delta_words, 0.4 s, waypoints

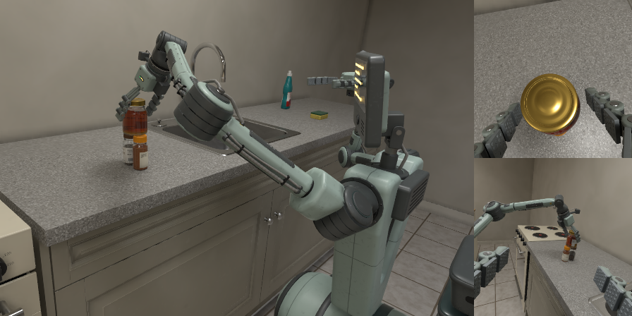R 258 116 1096, -92 7 -38, -38 8 92, 116. L -275 237 1018, -47 82 33, 57 -1 82, 92. Camera 399, 3 32 95, 100 -8 0

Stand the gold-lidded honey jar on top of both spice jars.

R right 0 L right 2 up 7 near 2 tipaway 0 open 4
